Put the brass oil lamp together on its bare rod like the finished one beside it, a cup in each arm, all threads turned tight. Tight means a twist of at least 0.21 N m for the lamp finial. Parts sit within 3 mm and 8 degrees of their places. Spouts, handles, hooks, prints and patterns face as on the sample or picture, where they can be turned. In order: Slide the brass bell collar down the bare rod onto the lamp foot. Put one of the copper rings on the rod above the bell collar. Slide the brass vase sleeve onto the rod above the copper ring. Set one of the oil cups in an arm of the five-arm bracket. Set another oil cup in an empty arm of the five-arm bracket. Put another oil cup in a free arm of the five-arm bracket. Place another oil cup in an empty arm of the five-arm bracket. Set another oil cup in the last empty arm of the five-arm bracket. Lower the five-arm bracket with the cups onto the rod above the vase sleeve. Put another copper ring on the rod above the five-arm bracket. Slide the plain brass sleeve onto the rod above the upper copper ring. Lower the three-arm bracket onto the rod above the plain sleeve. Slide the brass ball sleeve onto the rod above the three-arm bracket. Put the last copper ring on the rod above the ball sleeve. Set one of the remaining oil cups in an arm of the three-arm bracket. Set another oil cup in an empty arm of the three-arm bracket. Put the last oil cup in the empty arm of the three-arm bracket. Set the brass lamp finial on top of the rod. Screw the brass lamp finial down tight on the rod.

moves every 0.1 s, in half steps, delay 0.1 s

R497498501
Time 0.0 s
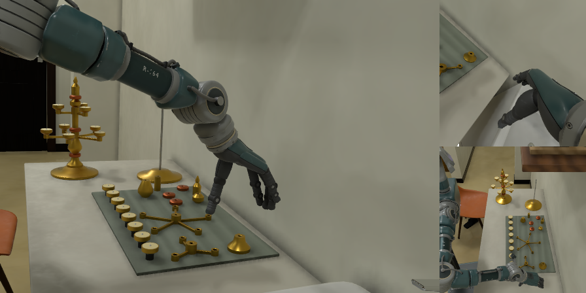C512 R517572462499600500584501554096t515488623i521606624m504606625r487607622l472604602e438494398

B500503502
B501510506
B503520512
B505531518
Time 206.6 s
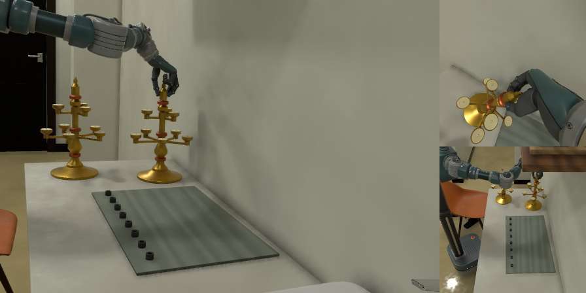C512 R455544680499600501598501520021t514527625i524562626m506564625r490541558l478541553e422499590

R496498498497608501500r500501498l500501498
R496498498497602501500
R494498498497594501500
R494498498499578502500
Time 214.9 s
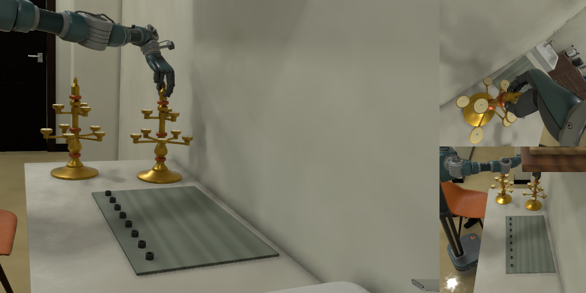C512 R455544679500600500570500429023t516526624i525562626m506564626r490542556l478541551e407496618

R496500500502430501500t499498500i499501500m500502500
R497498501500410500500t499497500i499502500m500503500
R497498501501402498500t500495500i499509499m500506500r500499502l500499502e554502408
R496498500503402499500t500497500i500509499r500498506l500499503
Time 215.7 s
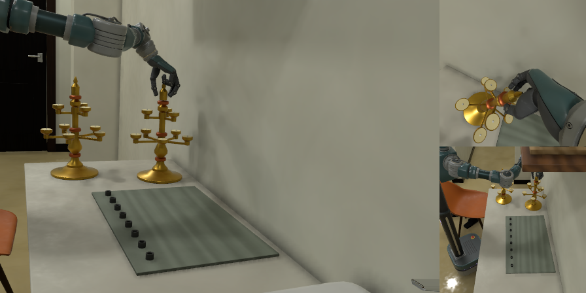C512 R455544680499600500588501548037t515521624i524573625m506572626r490540562l479539556e424499582

R496498498503408499500r500500502e511494463
R498496499502412501500r500500502
R498496499502416501500r500500502l500500501e500496494
R498498499503418499500l500500501
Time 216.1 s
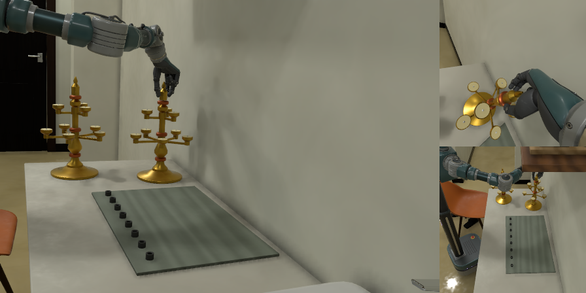C512 R454544679499600499537501593037t515521624i524573625m506572626r490540565l479538558e426498577

R498496499503418499500
R496498498500416500500l500501501
R494500500500416500500
R494500500503428499500
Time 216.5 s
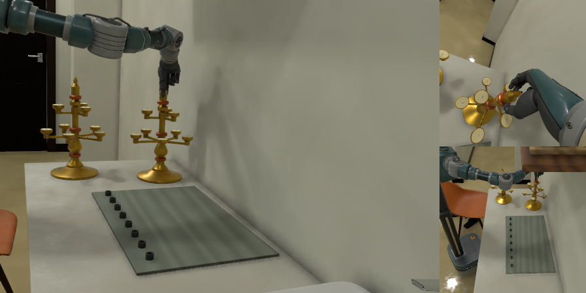C512 R455544679499600500477500597037t515521624i524573625m506572626r490540566l479539559e423499588

R494498498503446499500
R495498496501472498500
hold
hold
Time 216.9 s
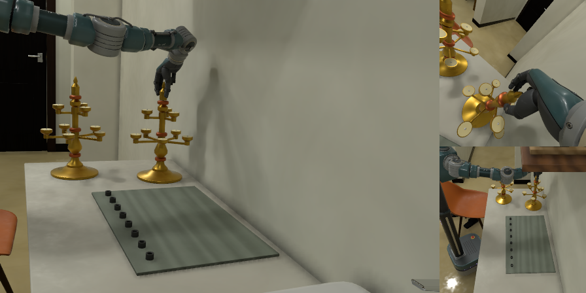C512 R454544680499600501447499585037t515521624i524573625m506572626r490540566l479539559e420497596

hold
R494498500500502500500t500503500i500497500m500496499
R494498500500506500500t500505500i500496500m500494499
R494498498500508500500i500496500m500495500
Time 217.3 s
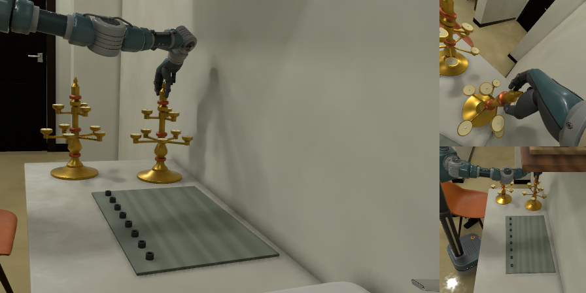C512 R454544679499600501448499585034t515522624i524571625m506570625r490540566l479539559e420498595

R497498497500508500500t500504500i500496500m500496500
R497496497500506500500t500504500i500496500m500496500
R496496498498510499500t500504500i500496500m500495500
R496498498498528499500t500499500i500496500m501500500
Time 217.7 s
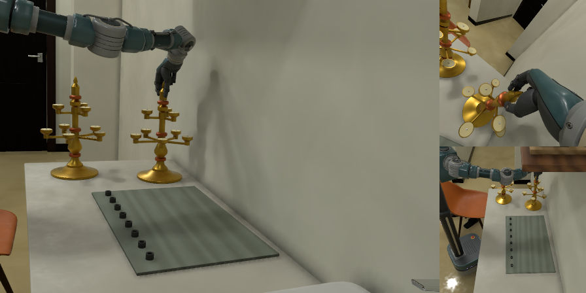C512 R455544679499600501453499588025t515526625i524566625m506566626r490540566l479539559e421498593

R496498498500548500500i500496500m500501499e518504447
R496498498500564500500t500503499i500501500m500498499
R498496499500578500500t500509498i499498499m500494498r500500499l500500499
R498498499500584500500t501515497i499495498m500491498r500500497l500500497
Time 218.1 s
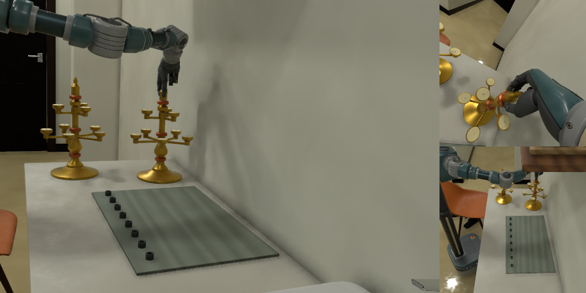C512 R455544679499600500490500599025t515526624i524565626m506566625r490540566l479539559e425498580

R496498500502582501500t502517496i499491498m499490497l501500497
R496496500502582501500r500500497
R497498501500586500500r500500497l501501498
R497498501499592502500l500500498
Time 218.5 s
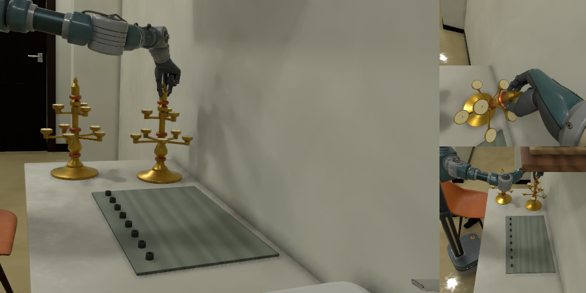C512 R455544679499600500550500587022t515528624i524564625m506565626r490540562l479539556e426497577

R498498499499598502500r500500497l500500498
R498498499500604500500r500500497l500500498
R500498500498610499500
R500498500497612501500r500501498l500501498
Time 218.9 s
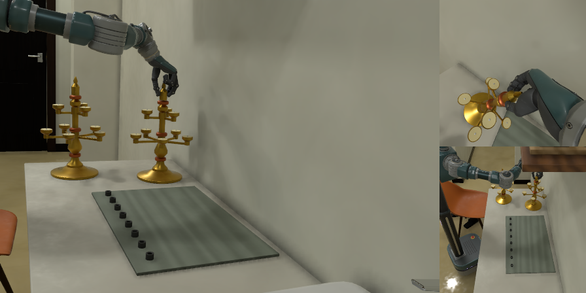C512 R455544679499600501592500540021t515528624i524564625m506564626r490540559l479540554e424497585

R498498499499608502500e453496606
R497500497499602502500
R497500497497594501500t503517495i499494498r499501499l500501499
R497500497497578501500
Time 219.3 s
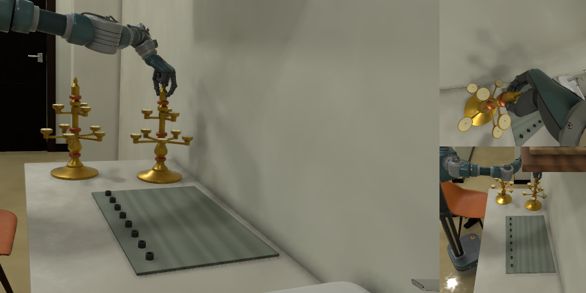C512 R455544680499600501589501454021t514527625i524563625m506564626r490541558l479541552e412497611

R497500497497558501500
R495500496500532500500r500501499
hold
hold
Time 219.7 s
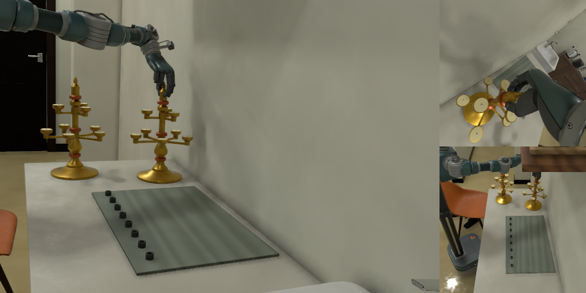C512 R455544679500600501567500426021t514527624i524563625m506564626r490542557l478542551e404495621

Rt503516496r500501499
R496500498500496500500t501508498i499497499m500496498
R496500498500490500500t499500500i500501500m500501500r500499500
R496500498500476500500t500499500m500501500r500499500
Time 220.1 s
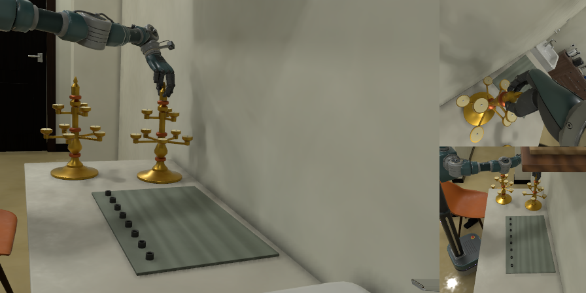C512 R455544679500600501569501428022t515527624i524564625m506564625r490543556l478542551e405495620

R496498498500458500500t500499500i500502500m500502500
R498498499500432500500t500498500i500502500m500502500e552510427
R498498499502412501500t500497500i500503500m500503500
R495498496500404500500t500494500i500506500m500506500r500499504l500499501
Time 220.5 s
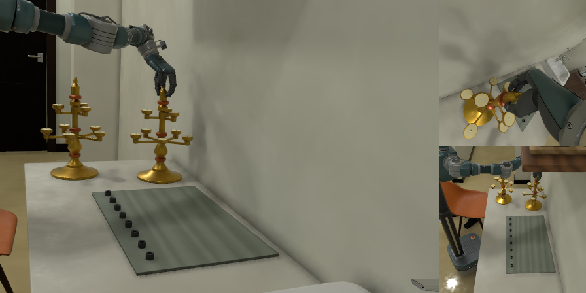C512 R456544680499600500592501460027t515524625i524566625m506567626r490542556l478542551e416497605

R494496498501402498500i500506500r500499503l501498505e545500408
R495496502503402499500t500498500r500499507l500499504
R495498502502402501500t500501500m501501500l500499503
R496498500502402501500r500499503l500500502
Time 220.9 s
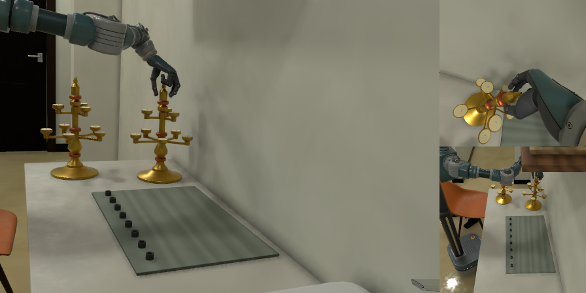C512 R455544679499600500595501531038t515520625i524572625m506572626r490540562l478540555e424498586

R496498498503404499500r500500502e515498443
R496496498503408499500r500500502l500500502
R497496501503414499500e505494478
R497498501502418501500r500500502l500500502
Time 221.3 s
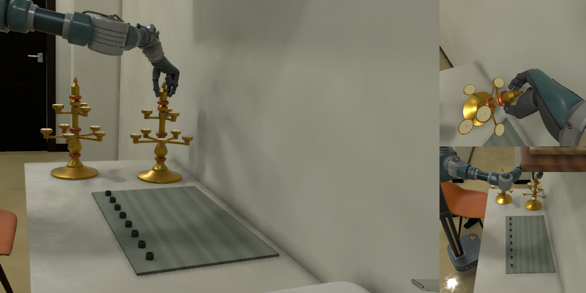C512 R455545679500600500552501586037t515521625i524572625m507572626r490540565l478540557e426497576

R498498499502420501500
R496498498502418501500l501500501
R496500498501416498500l501499501
R496500500501414498500
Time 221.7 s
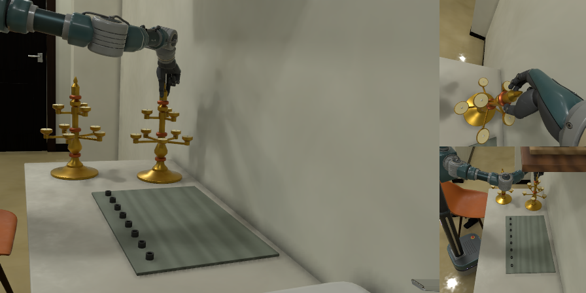C512 R455545679499600500494500600037t515521625i524572625m507572626r490540566l479540559e424499583

R496498500501426498500
R494498500503444499500
R493498495500470500500
R495496496500490500500
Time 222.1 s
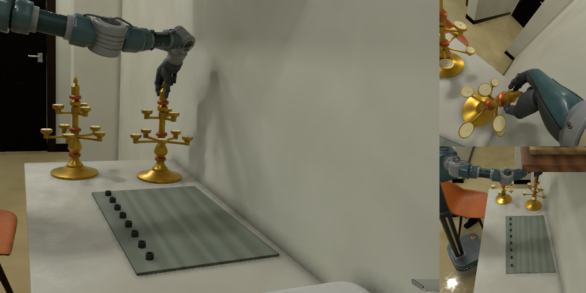C512 R455545680499600501448499585037t515521625i524572625m507572626r490540567l479539560e420497597

hold
hold
R494500498499504497500t500504500i500497500m500497500
R494500498499506497500t500506500i500495500m500494500
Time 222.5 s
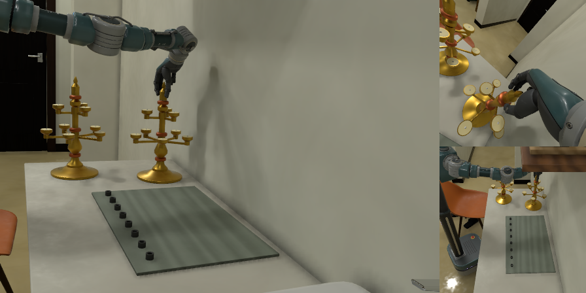C512 R455544679499600501446499584036t515521625i524572625m507572626r490540567l479539560e420497596

R494498498500508500500t500506500
R496498498500508500500t500505500i500495500m500494500
R496498498500506500500t500501500i500495500m500494500
R496498498500510500500i500495500m500499499
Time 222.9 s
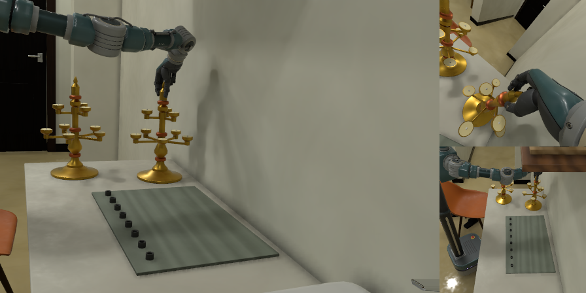C512 R455545679500600500451500587025t515527625i524566625m507566626r490540567l479539560e421498594

R496498498500528500500i500495500e512502466
R496498498500548500500t501506499i499499500m500496499
R497496497500564500500t501512497i499497499m499493499r500501498l500501498
R498498499500574500500t502515496i499495498m499491498r500500497l501500497
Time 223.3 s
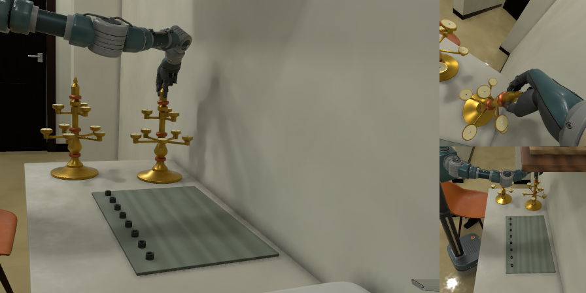C512 R455545679499600500475500597023t515527625i524564626m507565626r490540566l479539560e424498583

R497498501500580500500t502515495i499493497m499490496r500500497l501500497
R497496501502582501500t501514497r500500497l501500497
R497496501502582501500t501515496r500500497
R498496499499586502500t501517495i498493498r500500497l500500498
